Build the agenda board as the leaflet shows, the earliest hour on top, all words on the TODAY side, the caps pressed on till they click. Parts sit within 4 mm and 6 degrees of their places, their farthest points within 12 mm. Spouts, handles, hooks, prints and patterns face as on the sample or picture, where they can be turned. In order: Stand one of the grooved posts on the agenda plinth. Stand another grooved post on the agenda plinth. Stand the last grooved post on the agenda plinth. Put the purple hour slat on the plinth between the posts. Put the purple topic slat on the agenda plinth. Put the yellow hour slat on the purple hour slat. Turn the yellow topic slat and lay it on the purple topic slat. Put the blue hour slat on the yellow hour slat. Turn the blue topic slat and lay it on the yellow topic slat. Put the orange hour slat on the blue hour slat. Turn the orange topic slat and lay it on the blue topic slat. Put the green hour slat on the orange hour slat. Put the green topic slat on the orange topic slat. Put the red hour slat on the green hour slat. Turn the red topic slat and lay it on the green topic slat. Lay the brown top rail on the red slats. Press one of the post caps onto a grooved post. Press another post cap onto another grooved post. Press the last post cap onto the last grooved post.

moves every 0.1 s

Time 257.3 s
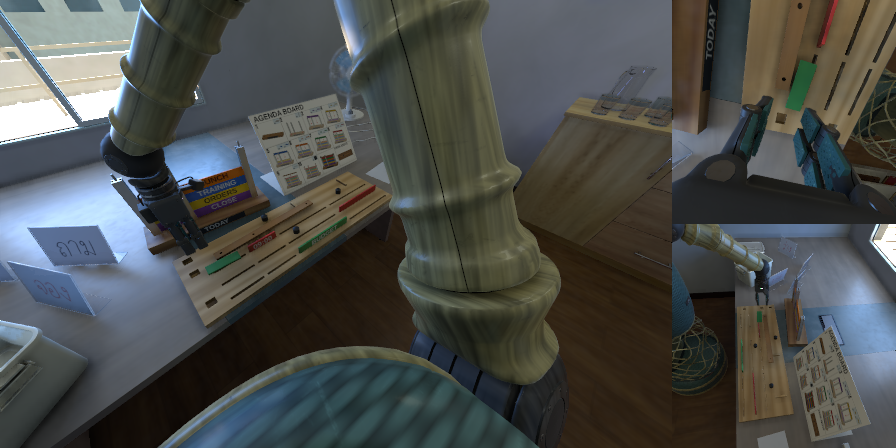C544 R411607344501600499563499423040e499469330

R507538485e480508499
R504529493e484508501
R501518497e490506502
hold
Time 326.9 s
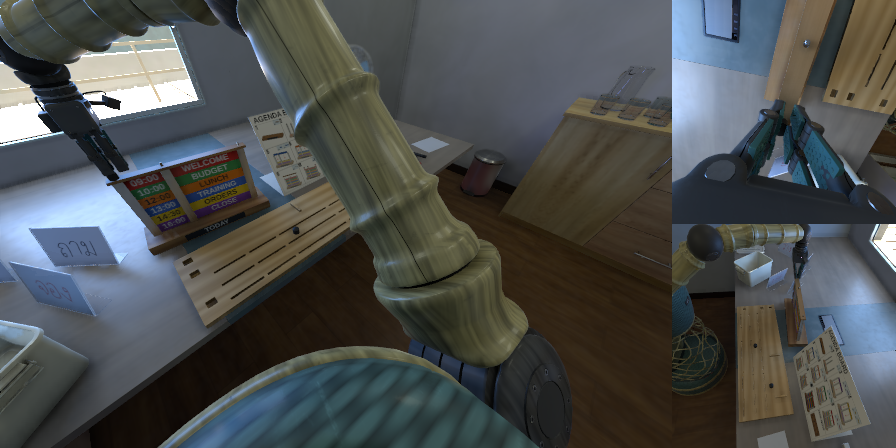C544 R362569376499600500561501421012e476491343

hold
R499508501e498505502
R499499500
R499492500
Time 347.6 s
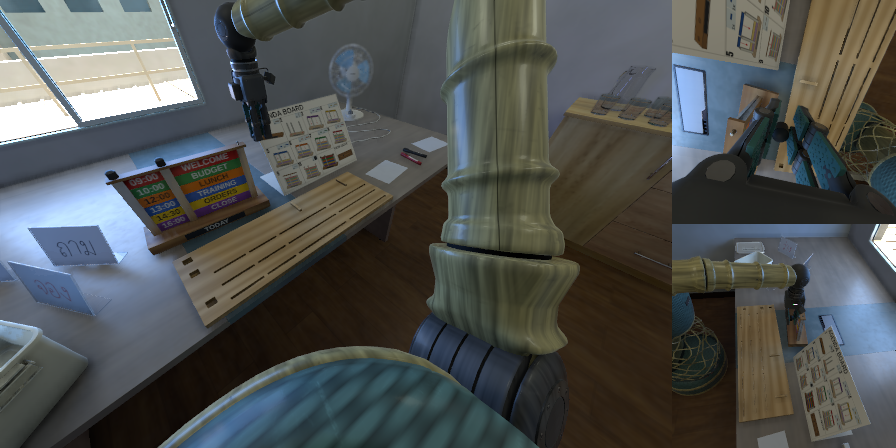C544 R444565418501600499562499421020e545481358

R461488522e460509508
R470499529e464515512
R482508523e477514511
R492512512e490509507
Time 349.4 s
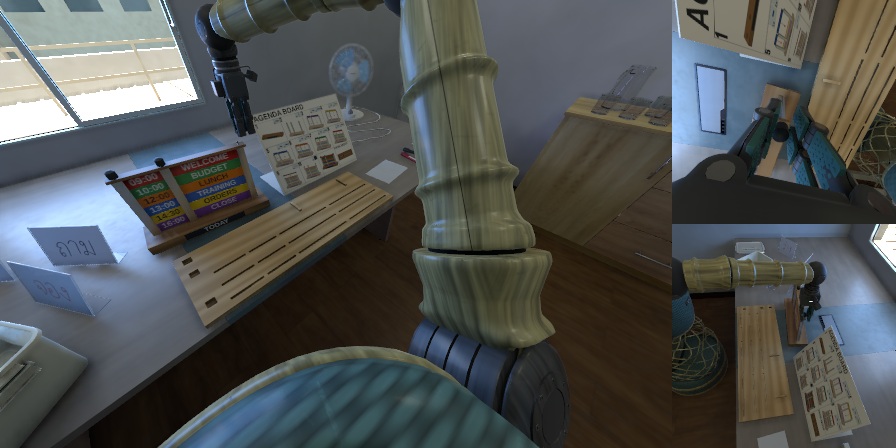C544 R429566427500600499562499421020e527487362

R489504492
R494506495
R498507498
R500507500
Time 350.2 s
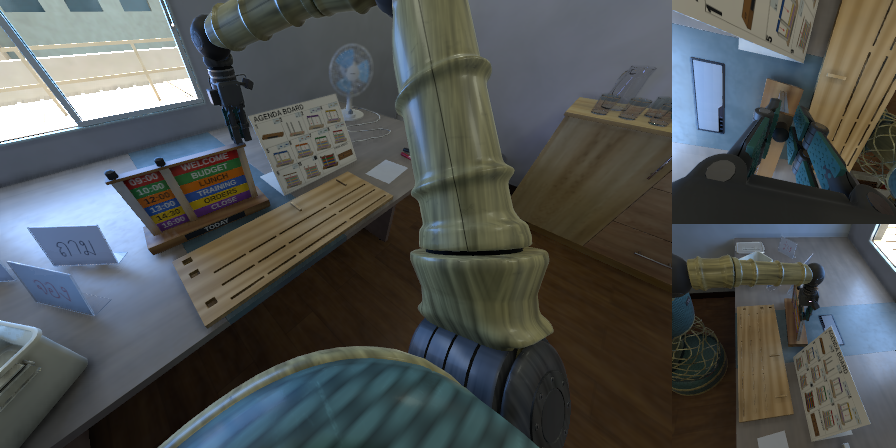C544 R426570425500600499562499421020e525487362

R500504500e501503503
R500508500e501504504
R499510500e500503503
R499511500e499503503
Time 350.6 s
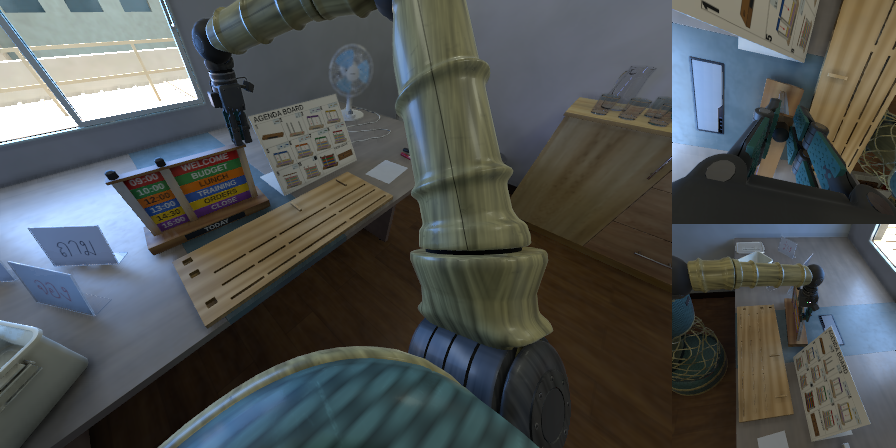C544 R426572425500600499562499421020e526488363

R499515500e498504503
R500518501e498504503
R500519501e497504503
Re496504502
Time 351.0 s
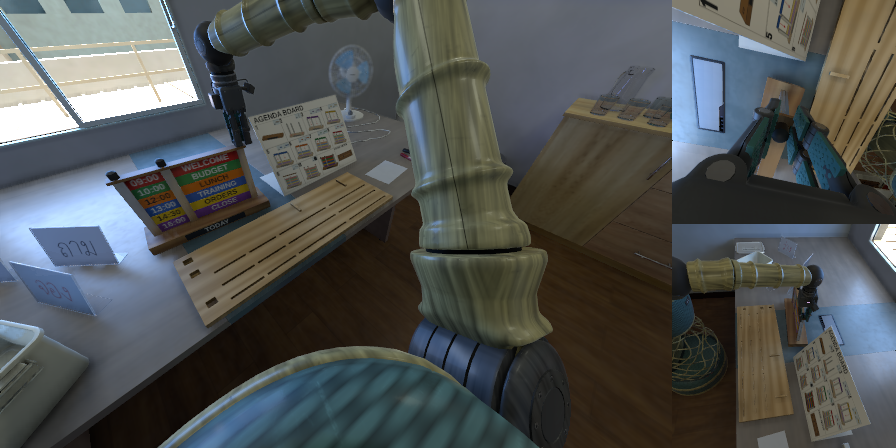C544 R425573425499600499562500421021e526489364

hold
hold
R500507501
R500501501
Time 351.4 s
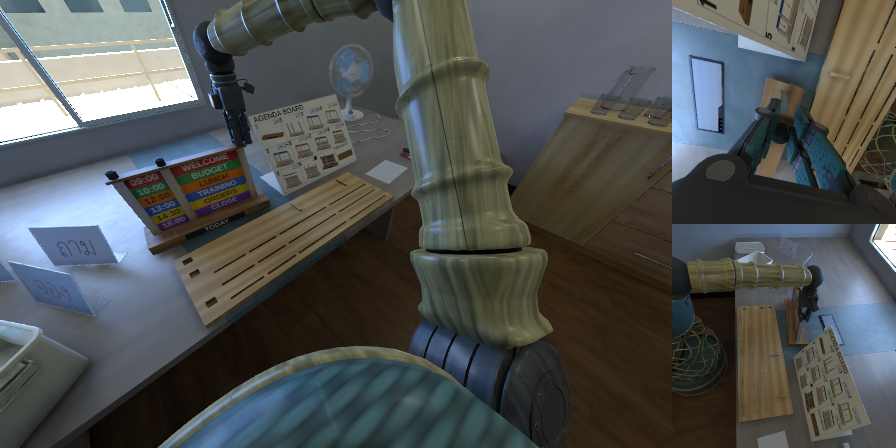C544 R426573425499600499562500421020e526489363

R500499500
R501499499501500499510
hold
R500499500
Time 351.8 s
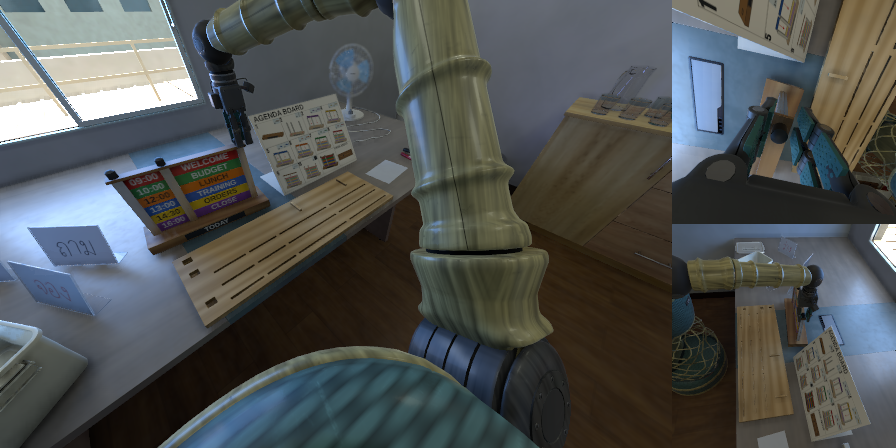C544 R426573424500600500562500421030e526488363

hold
R499499500
R500494500
R500488500
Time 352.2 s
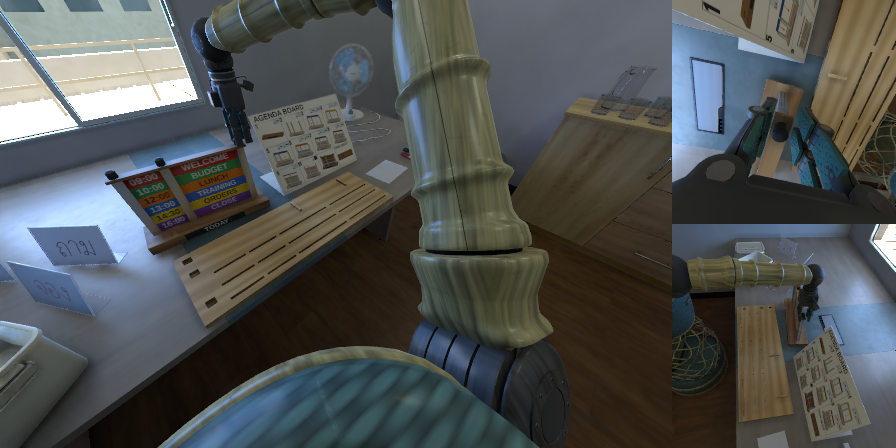C544 R426571425500600500562500421030e525488362

R500485499e501498499
R500486499e502498499
R500492500e500499499
Re499499499
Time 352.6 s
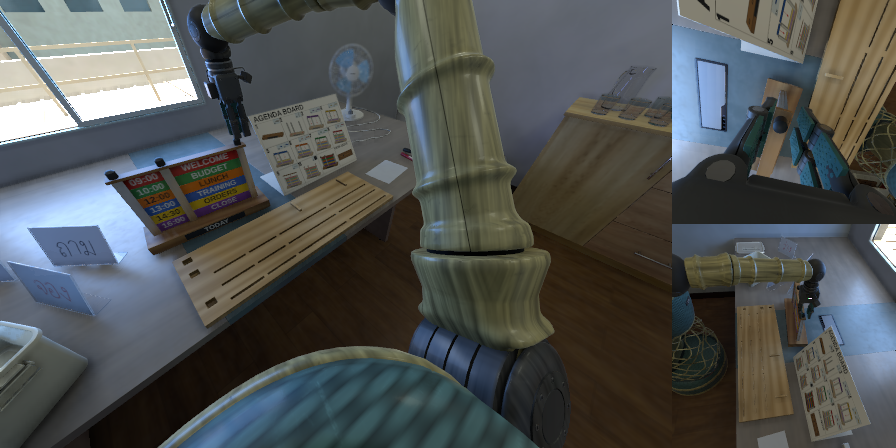C544 R426566425500600500562499421030e526487362

R499499499
R500499499500500500482
hold
R500500500
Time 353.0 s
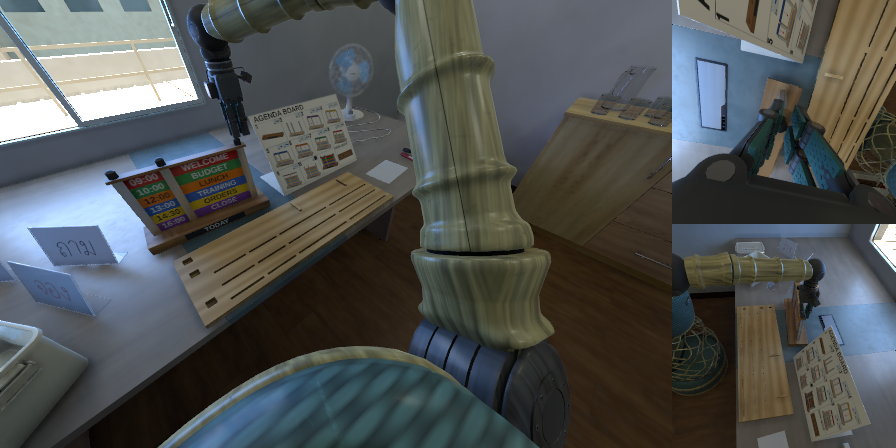C544 R426566425500600500562499421012e526486361

hold
hold
hold
R500503500
R500508500
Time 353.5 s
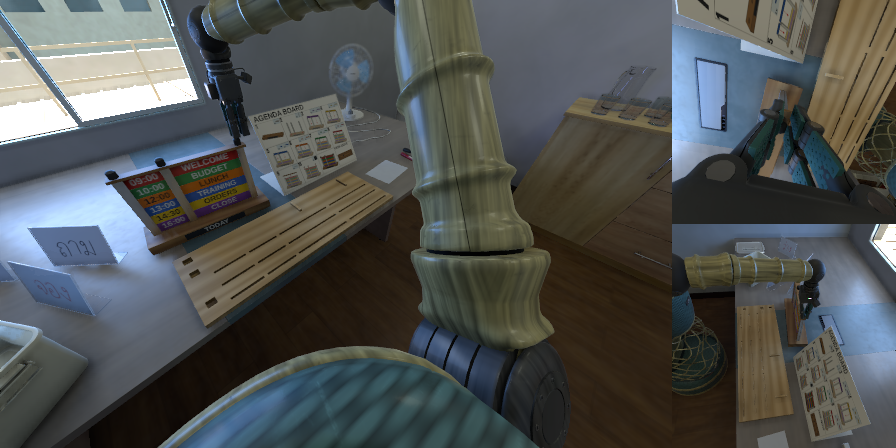C544 R426567425500600500562499421012e526487361

R500511500
R500511499
R500513499
R500517500e499506505
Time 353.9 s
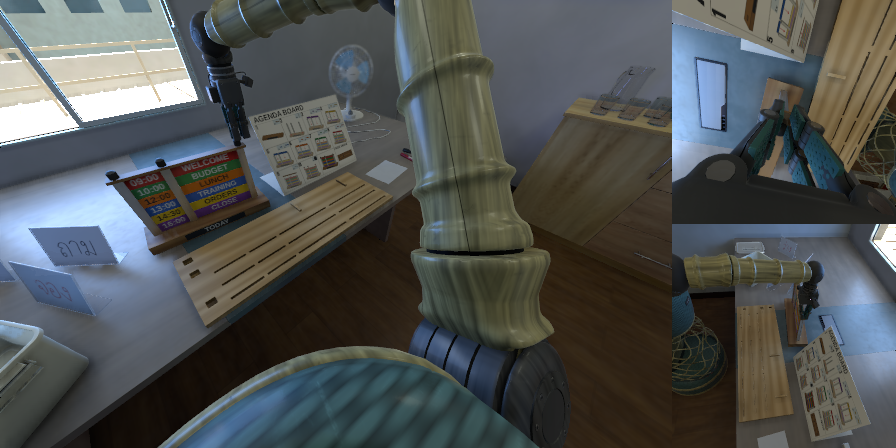C544 R426569425499600500562501421012e526487362

Re499506505
R500517501
hold
hold
R500507501
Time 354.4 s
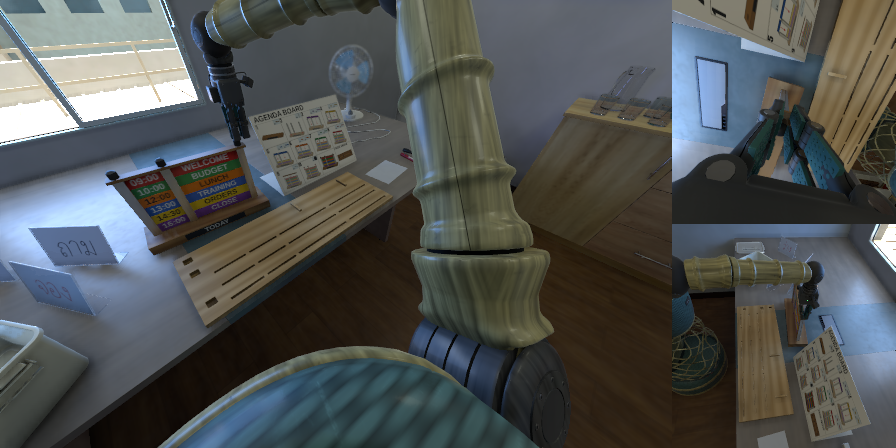C544 R426568425498600500562501421012e526488363

R500498501
R500492500
R500485497
R502480491e504492494
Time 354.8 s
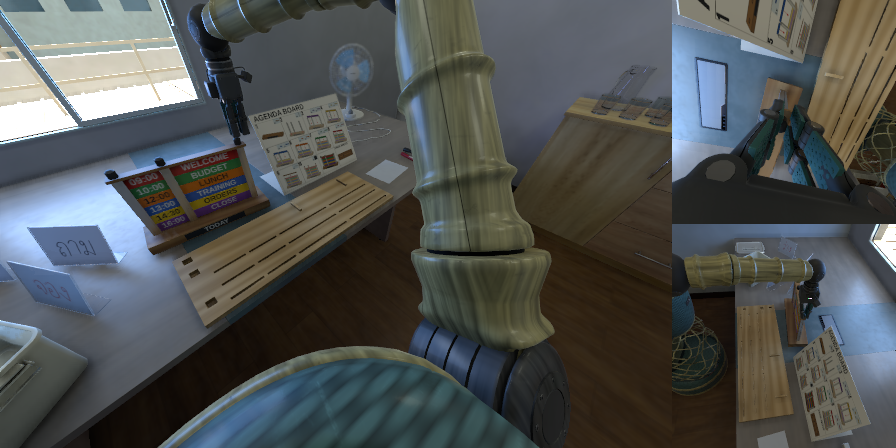C544 R426566425500600499562499421012e526486361

R505479485500500499540e510489491
R510479474500500499540e517484486
R512479464500500500540e522480482
R513480462500500500540e523480481
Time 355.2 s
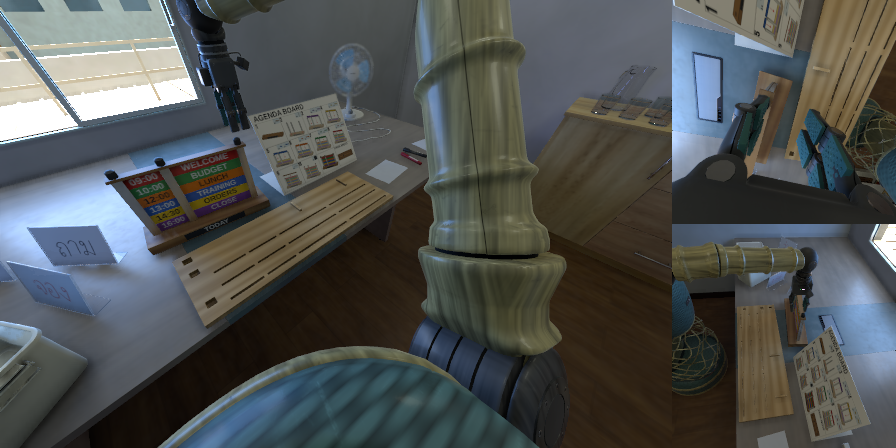C544 R430556414501600500562500422056e533479355

R512483467e520484483
R508489477e514490488
R505493485e508494493
hold
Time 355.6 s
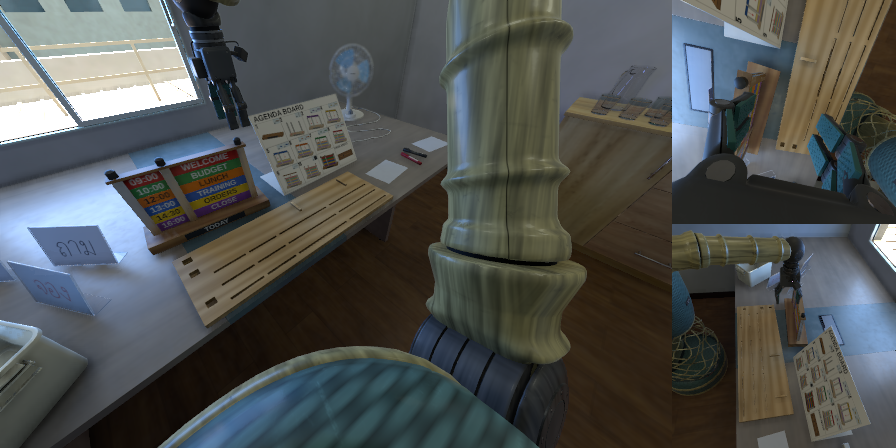C544 R434550403501600500562500421079e540474349

R500499498
hold
hold
hold
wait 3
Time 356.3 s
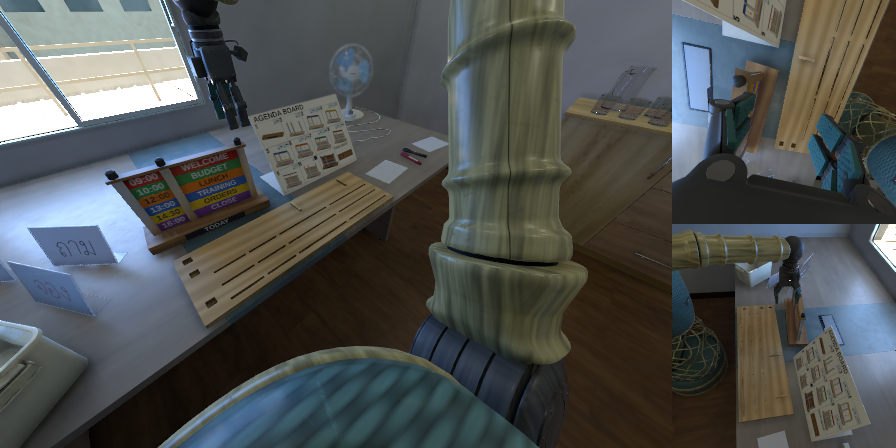C544 R434550402501600500562499421079e540474349

R499500499
hold
hold
hold
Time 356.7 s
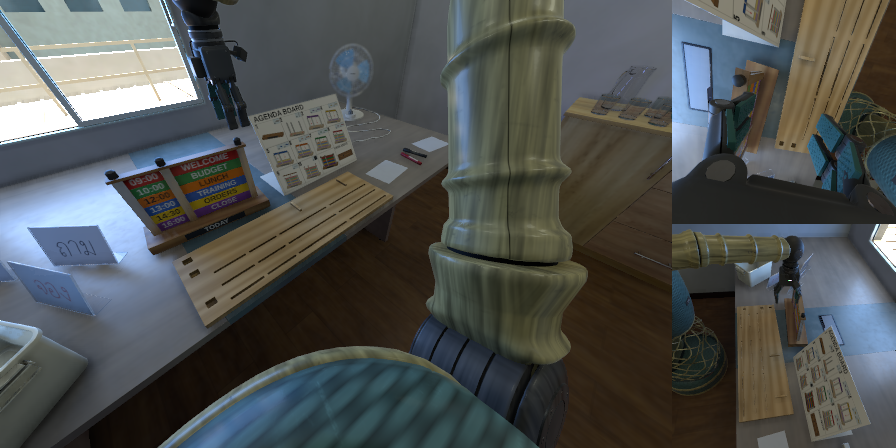C544 R434550402501600500562499421079e540474349

hold
hold
hold
hold
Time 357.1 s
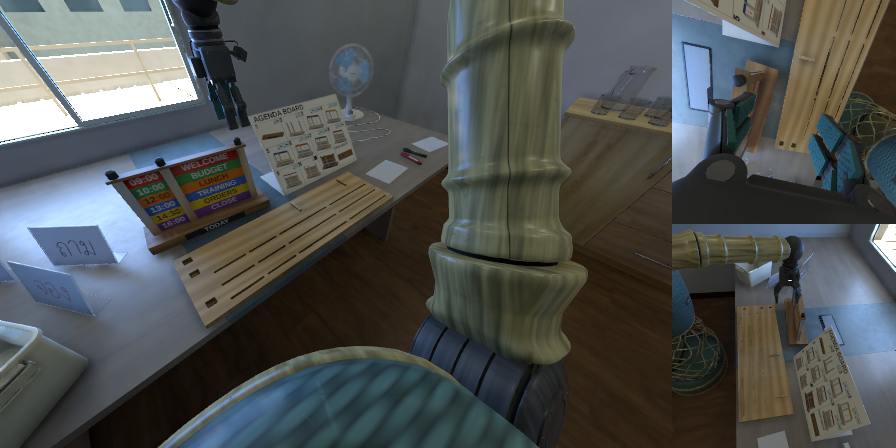C544 R434550402501600500562499421079e540474349

hold
hold
hold
hold
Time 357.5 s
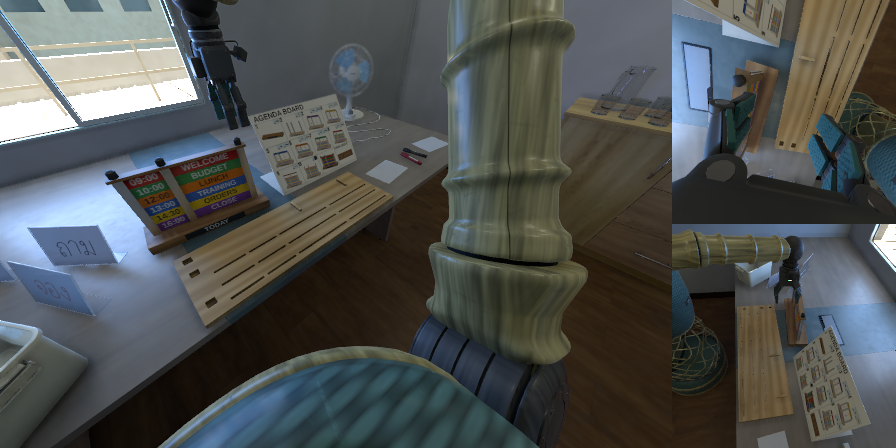C544 R434550402501600500562499421079e540474349

done
